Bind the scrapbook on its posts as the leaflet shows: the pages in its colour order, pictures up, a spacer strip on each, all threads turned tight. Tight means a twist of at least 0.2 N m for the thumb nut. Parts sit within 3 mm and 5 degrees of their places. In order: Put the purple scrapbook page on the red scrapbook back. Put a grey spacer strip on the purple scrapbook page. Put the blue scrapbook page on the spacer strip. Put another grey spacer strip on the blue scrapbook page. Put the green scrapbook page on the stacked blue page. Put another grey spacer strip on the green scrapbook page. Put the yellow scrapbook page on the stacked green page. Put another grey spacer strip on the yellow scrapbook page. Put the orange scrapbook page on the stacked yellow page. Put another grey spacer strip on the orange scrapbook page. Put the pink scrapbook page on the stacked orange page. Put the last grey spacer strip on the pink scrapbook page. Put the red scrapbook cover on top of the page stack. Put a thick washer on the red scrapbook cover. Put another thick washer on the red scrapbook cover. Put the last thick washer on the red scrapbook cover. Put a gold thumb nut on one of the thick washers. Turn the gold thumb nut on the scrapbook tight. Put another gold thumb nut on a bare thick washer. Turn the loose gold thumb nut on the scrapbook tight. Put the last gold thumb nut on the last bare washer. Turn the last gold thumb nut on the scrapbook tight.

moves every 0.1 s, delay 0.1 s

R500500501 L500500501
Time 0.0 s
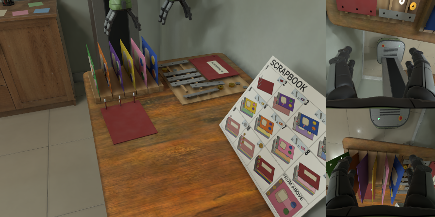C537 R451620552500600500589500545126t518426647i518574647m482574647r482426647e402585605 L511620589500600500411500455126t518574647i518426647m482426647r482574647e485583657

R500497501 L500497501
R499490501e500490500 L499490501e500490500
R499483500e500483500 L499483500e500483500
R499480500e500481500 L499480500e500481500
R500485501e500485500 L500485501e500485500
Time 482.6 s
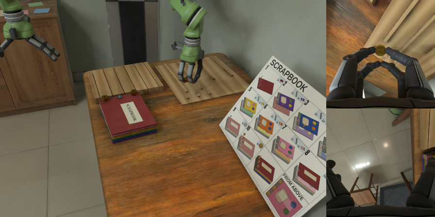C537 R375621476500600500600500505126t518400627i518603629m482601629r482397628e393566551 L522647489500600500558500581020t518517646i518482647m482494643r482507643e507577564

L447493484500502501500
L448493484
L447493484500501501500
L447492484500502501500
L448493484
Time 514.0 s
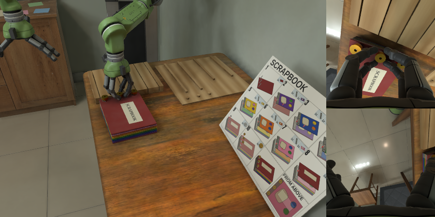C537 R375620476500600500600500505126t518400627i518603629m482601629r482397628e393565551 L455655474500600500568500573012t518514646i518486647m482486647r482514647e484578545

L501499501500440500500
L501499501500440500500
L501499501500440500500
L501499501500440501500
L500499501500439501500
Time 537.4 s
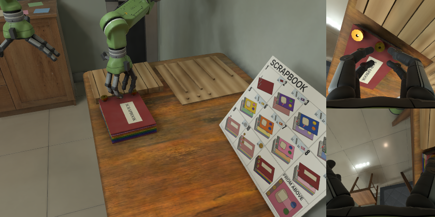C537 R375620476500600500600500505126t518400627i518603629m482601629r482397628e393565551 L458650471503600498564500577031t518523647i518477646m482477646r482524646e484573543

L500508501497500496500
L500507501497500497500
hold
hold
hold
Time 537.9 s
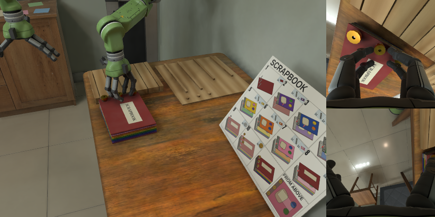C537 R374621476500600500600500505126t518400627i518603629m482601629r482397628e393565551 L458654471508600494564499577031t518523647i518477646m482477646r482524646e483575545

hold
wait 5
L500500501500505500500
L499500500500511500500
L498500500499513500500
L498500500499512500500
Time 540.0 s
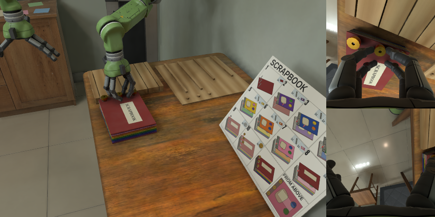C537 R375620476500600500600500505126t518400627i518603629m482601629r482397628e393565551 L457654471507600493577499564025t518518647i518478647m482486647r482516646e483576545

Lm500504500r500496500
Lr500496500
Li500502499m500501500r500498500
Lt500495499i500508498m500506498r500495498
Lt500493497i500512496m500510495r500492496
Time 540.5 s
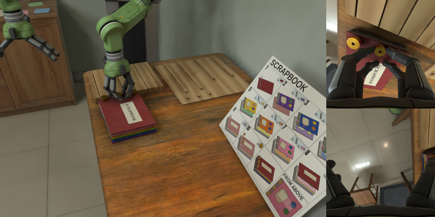C537 R374620476500600500600500505126t518400627i518603629m482601629r482397628e393565551 L457654471507600493577499564024t518518646i518479647m482490646r482512646e483576545

Lt500494498i500509497m500507497r500494497
Lt500494498i500510497m500505498
Lr500497499
Lr500496499
Lt500493498i500510497
Lm500504498
Lt500492497i500513496m500507497r500493497
L501500501t500490496i500516495m500510496r500491496
L501502500t500489496i500517494m500510495r500490495
L501503500t500488496i500518494m500511495r500489495
L502504501t500487495i500519493m500512494r500488494
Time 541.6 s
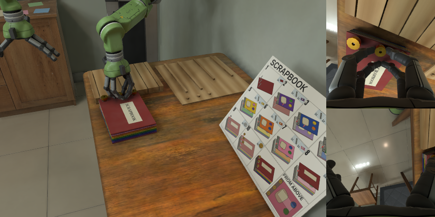C537 R374620476500600500600500505126t518400627i518603629m482601629r482397628e393565551 L457655471507600493577499564020t518517646i518481646m482496644r482508644e483576545

Lt500485494i500521492m500514492r500485493
L502503500500501500500t500484493i500523490m500517490r500483491
L501502500500505500500t500482492i500526489m500519489r500481490
L501503500500508500500
L500503500500510500500r500481490
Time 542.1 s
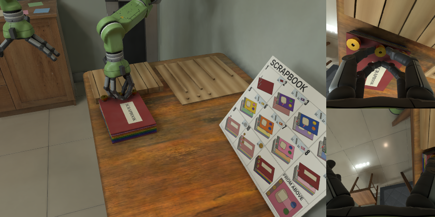C537 R374620476500600500600500505126t518400627i518603629m482601629r482397628e393565551 L457655471506600493580500560019t519516646i518481646m482497644r482507644e483577545

L500502500500510500500
L500502499499510499500
L500502499499510499500
L500502499500510500500
L500502500500510500500
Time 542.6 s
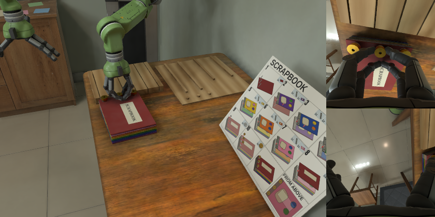C537 R374620476500600500600500505126t518400627i518603629m482601629r482397628e393565551 L456655470505599491589499545018t519516646i518482646m482497644r482507644e483577545

L501502500500507500500
hold
hold
L501500500500500500500
hold
L501500500i501525489
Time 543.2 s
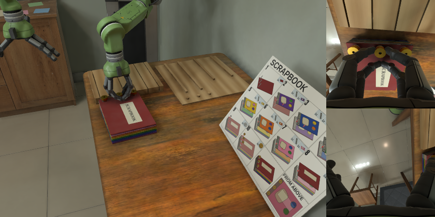C537 R374620476500600500600500505126t518400627i518603629m482601629r482397628e393565551 L456655470504600492592499539018t519516645i518482646m482497644r482507644e483578545

Li501525489
Lt499485494i501521491m500516491r500484492
Lt500494498i501509497m500507497r500493497
Lt500501500i500499500m500499500r500501500
Lt500501500m500498500r500502500
Lt500502500i500499500m500497500r500503500
Lt500502500i500498500m500497500
Lt500504500i500496500m500495500r500505500
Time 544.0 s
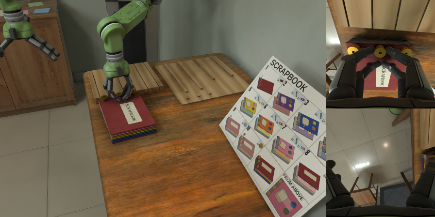C537 R375620476500600500600500505126t518400627i518603629m482601629r482397628e393565551 L456655470504600492592499539023t520519646i518480646m482494644r482510644e483578545

Lt499506500i500494500m500487501r500510501
Lt499504501i500494501m500487502r500510502
Lt499501501i500494501m500489502r500508502
hold
L502500501499495500500m500497501r500503501
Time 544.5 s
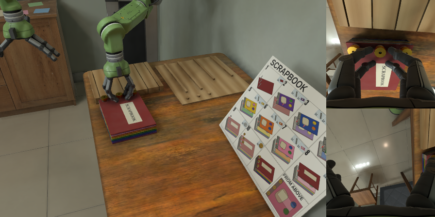C537 R375620476500600500600500505126t518400627i518603629m482601629r482397628e393565551 L456655470504600492592499538033t519523647i518474646m482480646r482521646e483578545

L503501501499488500500i500497500
L503500501500484500500
L503499501500483500500m500499500
L503499500500488500500i500499501
Li500500501
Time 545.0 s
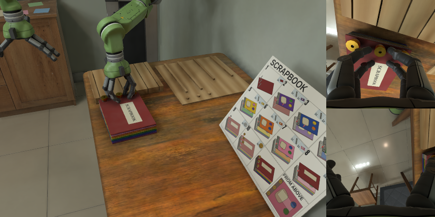C537 R374621476500600500600500505126t518400627i518603629m482601629r482397628e393565551 L457655470506600492581499559035t519523647i518472646m482478647r482522647e483577545

L501499501i500502501
Lt500498500m500502500r500498500e501508502
Lt500494500i500506500m500505500r500495500
Li500506500e501506501
Lt500494500i500507499m500505500r500495500
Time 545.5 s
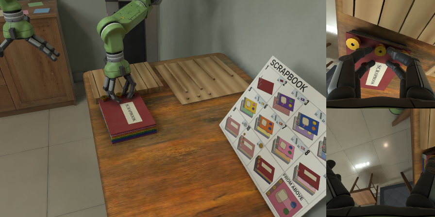C537 R374620476500600500600500505126t518400627i518603629m482601629r482397628e393565551 L457655470506600492580500560029t519519647i518474647m482480647r482520647e483577545

Lt500499500i500506500m500505500r500494500
Li500506500m500505500
Li500501500m500505500r500494500
Lt500498499i500502499m500503500r500498500
Lt500492497i500508497m500506497r500494497
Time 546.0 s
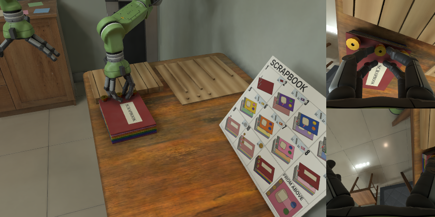C537 R374620476500600500600500505126t518400627i518603629m482601629r482397628e393565551 L457655470506600492580499560024t519519647i518479647m482487647r482513647e483578545

Lt500488495i500516494m500511494r500488494
Lt500485494i500521492m500516492r500484492
Lm500512494
Lm500510496
Lm500509496
hold
Li500521492m500511495r500489495
L500500501t500481492i500528488m500517491r500483491
L501501501t500480491i500529487m500518490r500482490
L501502501
hold
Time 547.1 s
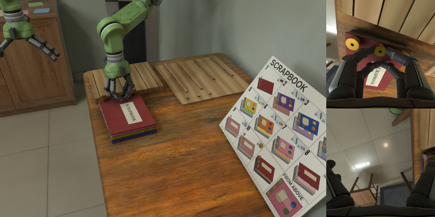C537 R375620476500600500600500505126t518400627i518603629m482601629r482397628e393565551 L457655470506600492580499560020t519517646i518481646m482494643r482505643e483578545

L500502501500507500500
L499502500500515500500
L498502500500519500500
L498502501500521500500
L498501501500521500500
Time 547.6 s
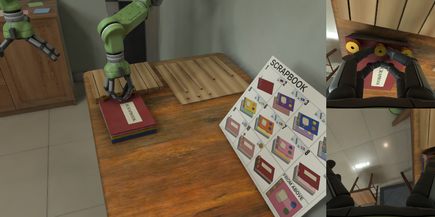C537 R375620476500600500600500505126t518400627i518603629m482601629r482397628e393565551 L457655469504600491591500542019t519516646i518481646m482495643r482505643e483579545

L498502501500520500500
L499502501500514500500
L500502503500507500500
hold
hold
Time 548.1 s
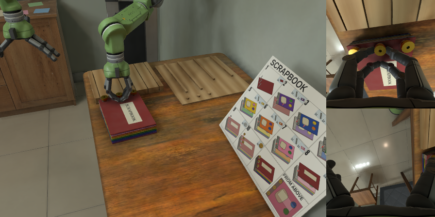C537 R375621476500600500600500505126t518400627i518603629m482601629r482397628e393565551 L456655469502600490598500520018t520516646i518482646m482495643r482505643e484580546

hold
L501499501500500500500
hold
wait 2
Lt499486494i501520492m500513493r500487493
Lt500496498i500506498m500504498r500496498
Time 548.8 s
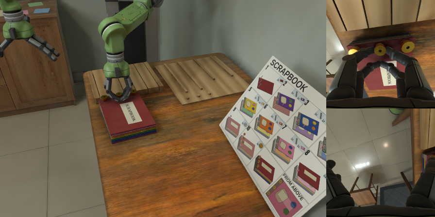C537 R374620476500600500600500505126t518400627i518603629m482601629r482397628e393565551 L456655469502599490598500520020t520516646i518481646m482494643r482506643e484580546

Lt500501500i500499500m500499500r500501500
Lt500501500i500499500m500498500r500502500
Lt500502500i500498500m500497500r500503500
Lt500502500i500498500
Lt500505500i500495500m500492501r500508501
Lt499504500i500494500m500489502r500511502
Li500493500m500489502r500511502
Lm500492502r500508502
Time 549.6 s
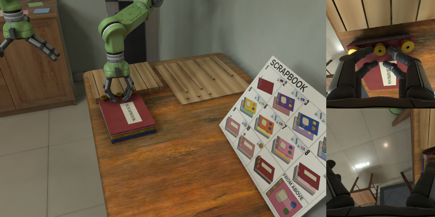C537 R375620476500600500600500505126t518400627i518603629m482601629r482397628e393565551 L456655469502600490598500520032t519522646i518475646m482483645r482517645e484580546

Li500496500r500505501
Li500498501r500503501
hold
Lm500499501
hold
L501500501500498500500i500500501
L501501503501493500500
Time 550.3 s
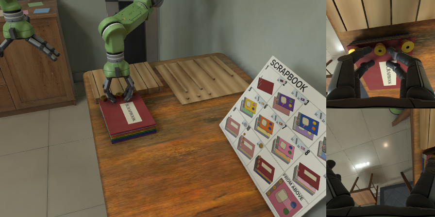C537 R375620476500600500600500505126t518400627i518603629m482601629r482397628e393565551 L456655469502600490598500521034t519522646i518472647m482478647r482522646e484580546

L502502504503487500500i500501500
L503502504503483501500
L504502503503482501500
L504501503503481501500
L504500503503481501500
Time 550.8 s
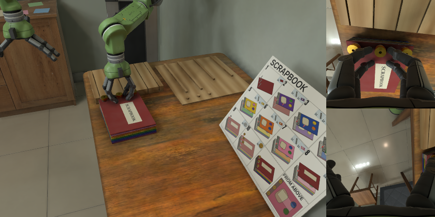C537 R374620476500600500600500505126t518400627i518603629m482601629r482397628e393565551 L456655470502600495590500544033t519522646i518474646m482478647r482522647e484578544

L504500502503482501500
L503500502503484501500i500500501
L502500502502490501500
Li500502500e502508501
Li500503499m500501499
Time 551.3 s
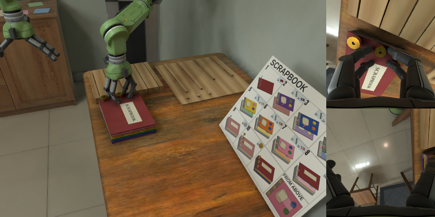C537 R374621476500600500600500505126t518400627i518603629m482601629r482397628e393565551 L457655471500600500575500566033t519522646i518473647m482477647r482522647e484576542

Lt500498500i500505499m500504499r500497500e501506501
Lt500496500i500506500m500506500r500495500
Lm500504500
Lt500496500i500504500m500504500r500495500
Lt500496500i500499500m500505500r500495500
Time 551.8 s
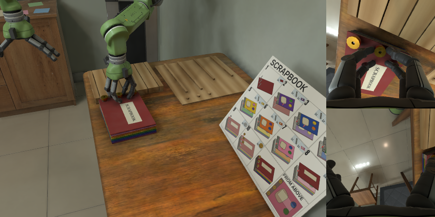C537 R374620476500600500600500505126t518400627i518603629m482601629r482397628e393565551 L457655471500600500575500566024t519519646i518479647m482481647r482518647e484578542

Lt500496500m500505500r500495500
Lt500501500m500505500r500495500
Lm500505500r500496500
Lt500499500i500501500m500502500r500499500
Lt500494498i500508497m500506497r500494497
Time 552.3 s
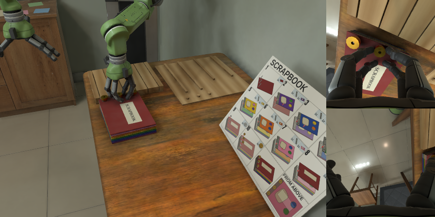C537 R375620476500600500600500505126t518400627i518603629m482601629r482397628e393565551 L457655471500600500575500566025t519518646i518478647m482487647r482511647e484578542

Lt500489496i500515495m500512494r500488494
Lt500487495i500519493m500516492r500484492
L501499501m500512495
Lt500490496i500515495m500507497r500492496
Lt500494498i500509497m500502499r500498499
Lt500496499i500508498m500500501r500499500
hold
Lt500496499i500506499m500501500r500499500
Lt500499499i500502499m500501499
Lt500500499i500499500m500500499r500500499
Lt500501499m500499499r500501499
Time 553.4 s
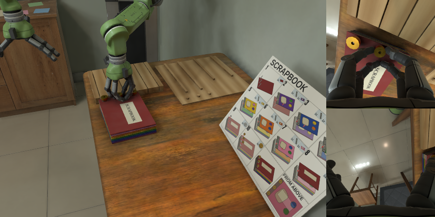C537 R374620476500600500600500505126t518400627i518603629m482601629r482397628e393565551 L457656471501600500575499566023t519517646i518478646m482492644r482507644e484578542

Lt500502500i500498500m500498500r500502500
Lt500502500i500498500m500497500r500503500
Lt500503500i500496500m500497500r500504500
Lt500502500r500503500
hold
Lm500499500
hold
L501499500
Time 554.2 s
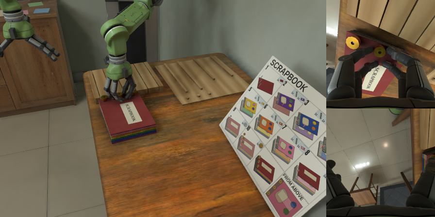C537 R375620476500600500600500505126t518400627i518603629m482601629r482397628e393565551 L457656471501600500575499566030t519520646i518474646m482488644r482511644e484578542

L502498500t500498501i500502501m500498503r500503503
Lt500497501i500504501m500499503r500501503
Lt500496500m500500502
Lt500495500i500506500m500504501r500497501
Lt500495500i500506499
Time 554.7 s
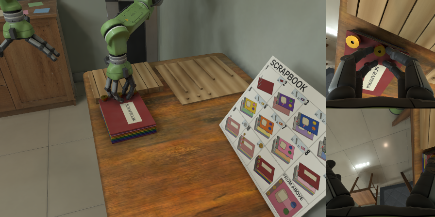C537 R375620476500600500600500505126t518400627i518603629m482601629r482397628e393565551 L458655471501600500575499566024t519517647i518477647m482487647r482512647e484577542

Lt500499499i500504498m500502499r500498499
Lt500494497i500510496m500507496r500492496
Lt500489495i500517494m500513493r500486493
Lt500487495i500520493m500515493r500485493
Li500519493m500512494
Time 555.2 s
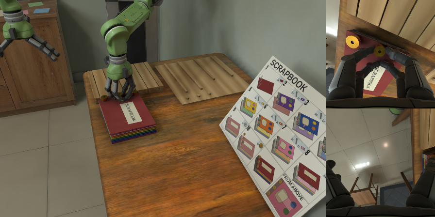C537 R374620476500600500600500505126t518400627i518603629m482601629r482397628e393565551 L458655471501600500575499566020t519515646i518479646m482494644r482505644e484577542

Lt499487495i500519493m500512494r500488494
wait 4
L501498501
hold
hold
Lt500485493i500523491m500516492r500484492
L501499501t500481491i500529487m500521488r500479488
L501500501t500480491m500522488r500478488
L501501501t500480490i500530486m500522487r500478487
L501502501500502500500i500530487
L500503500500509500500
L499503499500516500500
L498503499500520500500
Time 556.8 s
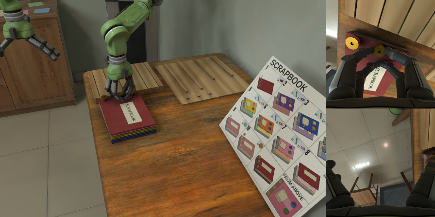C537 R375620476500600500600500505126t518400627i518603629m482601629r482397628e393565551 L457656470500600500580500559019t520515646i518480646m482494644r482505644e484578542

L498502499500519500500
L499502500500512500500
hold
L501502500
hold
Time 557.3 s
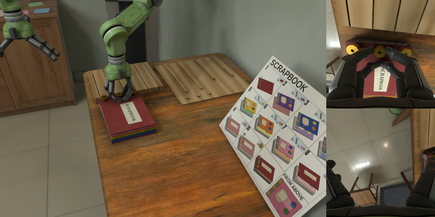C537 R375620476500600500600500505126t518400627i518603629m482601629r482397628e393565551 L457656470500600500591500541018t520515646i518481646m482494644r482505644e484578541

hold
L501502500499502500500
L500502500499506500500
L500502500500509499500
L500502500
L500502501500503500500
hold
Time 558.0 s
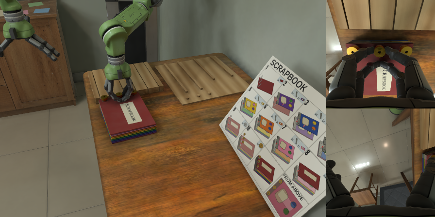C537 R375620476500600500600500505126t518400627i518603629m482601629r482397628e393565551 L456656470501600500594499533018t520515646i518481646m482494644r482505644e483578541

Li501528487
hold
hold
Li501528487
L500503501500505500500i501528487
L499503501500508500500i501528488
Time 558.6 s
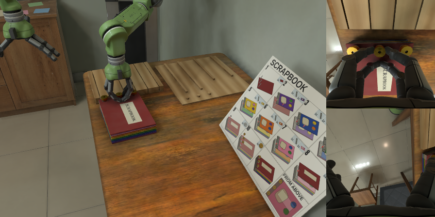C537 R375620476500600500600500505126t518400627i518603629m482601629r482397628e393565551 L456656470500600500595500532018t520515646i518481646m482494644r482505644e483578541

L500502501500506499500i501528488
Li502528488
Li502528488
Li502528488
Li502528488
Li502528488
L500502502499502500500i502528488
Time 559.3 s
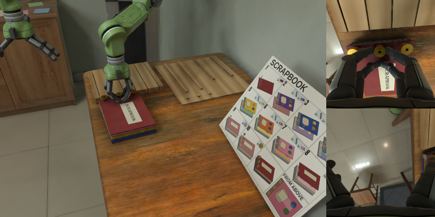C537 R375620476500600500600500505126t518400627i518603629m482601629r482397628e393565551 L456656469501600500597499526018t520515646i518481646m482494644r482505644e483578540

L500502502499506500500i502528488
L499502502500509500500t498480490i502527488
Li502528488
Li502528488
L501502502500501500500i502527488
